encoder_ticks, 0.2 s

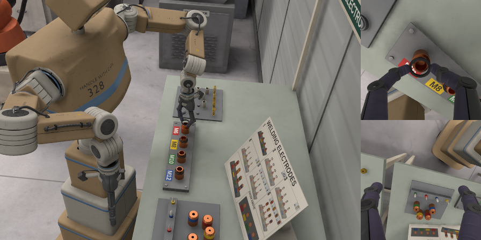R joints 130 51 -131 125 -70 15 39, 318 -343 275, 0 0 -100, -50 87 0, 126, tips 0 -74 146, 0 74 147. L joints 78 44 -110 113 -67 -19 -54, 299 289 79, 0 0 -100, 87 -50 0, 31, tips 0 23 146, 0 -25 146. Torso joints 658. Base. Camera 758 -942 1245, -27 70 -66, 92 39 4
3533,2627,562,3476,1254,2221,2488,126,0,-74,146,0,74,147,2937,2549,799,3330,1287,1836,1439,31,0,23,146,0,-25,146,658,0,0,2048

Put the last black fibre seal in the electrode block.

3533,2627,563,3476,1254,2221,2488,126,0,-74,146,0,74,147,2930,2543,798,3320,1293,1832,1434,16,0,7,140,0,-2,138,658,0,0,2048
